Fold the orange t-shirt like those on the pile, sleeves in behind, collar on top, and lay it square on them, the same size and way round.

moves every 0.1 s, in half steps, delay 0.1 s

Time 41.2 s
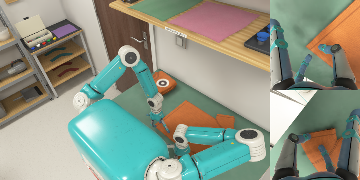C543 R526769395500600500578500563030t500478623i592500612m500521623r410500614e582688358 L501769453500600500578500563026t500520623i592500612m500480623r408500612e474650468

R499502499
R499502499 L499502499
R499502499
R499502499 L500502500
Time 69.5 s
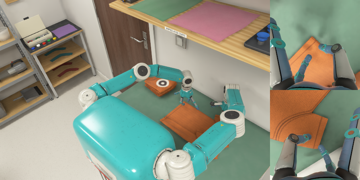C543 R601768456499600500578500562028t500479623i596500609m500521623r404500609e577698389 L550768491501600500578499562028t500521623i596500609m500479623r404500609e483688481

R499508499 L499508499
R497504500 L497504497
R497502500 L499502499
R499502499 L499502499
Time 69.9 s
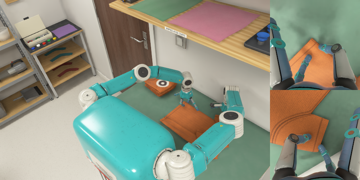C543 R601771456499600500578500562028t500479623i596500609m500521623r404500609e577699390 L549770491500600500578499562028t500521623i596500609m500479623r404500609e483689480

R500502497 L499502499
R499502499 L499502499
R499502499 L499502499
R499504499 L499504499
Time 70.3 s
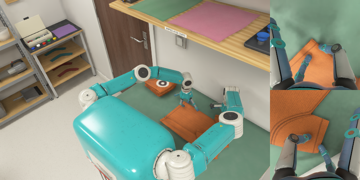C543 R601772456499600500578500562028t500479623i596500609m500520623r404500609e577700390 L549771491500600500578499562028t500521623i596500609m500480623r404500609e483690480

hold
Rm500501501
R500504500
Lm500498501
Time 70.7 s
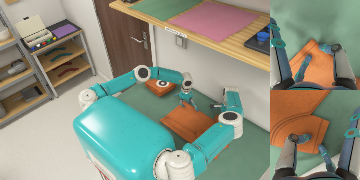C543 R601772456500600500578500562027t500479623i596500609m500520622r404500609e576700390 L549771491500600500578499562027t500521623i596500609m500480622r404500609e483690480

hold
Rm500502502 Lm500498502
Rt500500501 L500504500
Rm500503502
R499504499500500500500 Lm500498502
hold
Lm500497502
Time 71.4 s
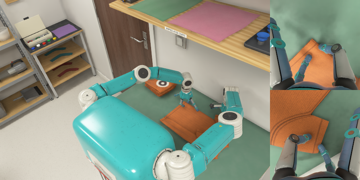C543 R601772456500600501578500562027t500480623i596500609m500520623r404500609e576700390 L549771491500600500578500562027t500521623i596500609m500480623r404500609e483690480

Rm500504501
Rt500506500m500496501 Lt500495500m500504500
Rm500495500 Lm500505500
Rt500506500
Rt500506500m500495500 L499504499t500495500m500504501
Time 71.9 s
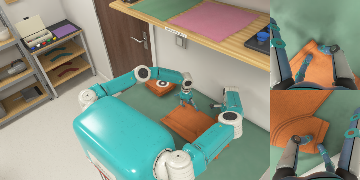C543 R601772456500600501578500562017t500485623i596500609m500515623r404500609e576700390 L549771491500600500578500562018t500516623i596500609m500485622r404500609e483690480

Rt500505500m500496500 Lt500495500m500503501
Rt500505500m500496501 Lm500503501
R500504497t500505500m500496500 L500504500t500495500m500503501
Rt500505500m500496500 Lt500495500m500503501
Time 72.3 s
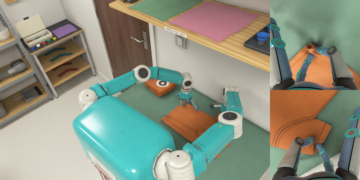C543 R601772456500600501578500562005t500492623i596500609m500510623r404500609e576700390 L549771491501600500578499562008t500511623i596500609m500490622r404500609e483690480

Rt500505500m500496500 Lt500495500m500503501
Rt500505500m500496501 Lt500495500m500503501
R500506497t500505500 L499506499t500495500m500503501
Rt500502499m500499499 Lt500494500m500504501
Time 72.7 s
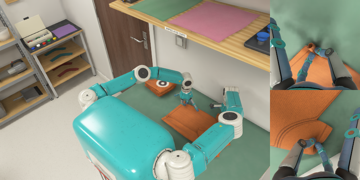C543 R601771456500600501578500562000t500495624i596500609m500508624r404500609e576700390 L550771491501600500578499562001t500507624i596500609m500493623r404500609e483690480

R500506497t500515491i499500501m500480488r502500502 L499506499t500493496m500507496
Rt500526480i497500503m500466471r505500504 Lt500480486i498500502m500525482r502500502
Rt500533471i494500505m500459457 L499506499t500469474i496500504m500538464r504500504
Ri493500505r505500504 Lt500466471i493500506m500540458r507500506
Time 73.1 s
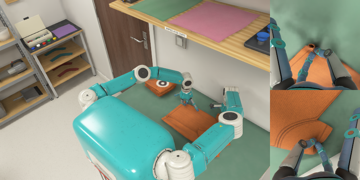C543 R601771456500600501578500562000t500496624i593500611m500507623r408500612e577700390 L550771491501600501578499562000t500506624i595500610m500494623r405500610e483690480

Ri494500504m500460458r505500504 Lt500467471
Rt500530472i495500504m500460459r505500504 Li494500504m500539459r506500504
Ri494500504r506500504 Li495500504r505500504
R500506497t500529473m500460458r506500504
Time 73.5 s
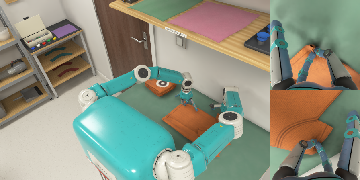C543 R601772456500600501578499562000t500499622i587500616m500507623r413500616e577700390 L550771491501600501578499562000t500506624i587500616m500495622r413500616e483690480

R500506497r506500504 Li495500503r505500503
Ri496500502r506500503 Li497500502r503500502
Ri496500502r505500503 L497506497
Ri496500502 Li498500501r502500501
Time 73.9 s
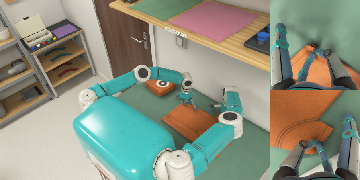C543 R601772456500600501578500562000t500499622i582500619m500507623r419500619e576700390 L550771491501600501578499562000t500506624i584500618m500495622r416500618e483690480

Ri496500502r504500502
Ri496500502r502500501
Li498500501r502500501
R500504497i497500501r501500500 Li498500501r502500501
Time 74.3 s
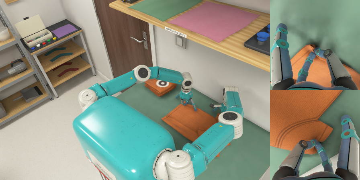C543 R601772456500600501578500562000t500499622i577500621m500507623r422500621e577700390 L550771491501600501578499562000t500506624i581500619m500495622r419500619e483690480

Li498500501r502500501
Rr501500500 L499504499i498500501r502500501
Rr502500501 Li498500501r502500501
Li498500501r502500501
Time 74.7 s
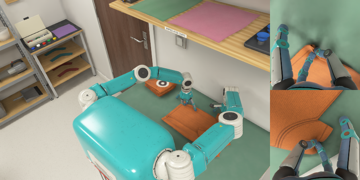C543 R601772456500600501578500562000t500499622i575500622m500507623r424500621e577700390 L550771491501600501578499562000t500506624i579500620m500495622r421500620e483690480

hold
hold
Rt500528474 Li499500500r501500500
hold
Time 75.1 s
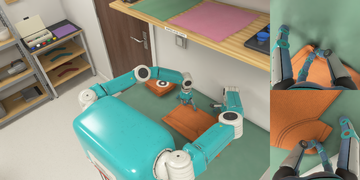C543 R601771456500600501578500562000t500499622i575500622m500508624r425500622e577700390 L550771491501600501578499562000t500506624i578500621m500495622r422500621e483690480

Li499500500r501500500
Rt500527475m500458456 Li498500501r502500501
hold
hold
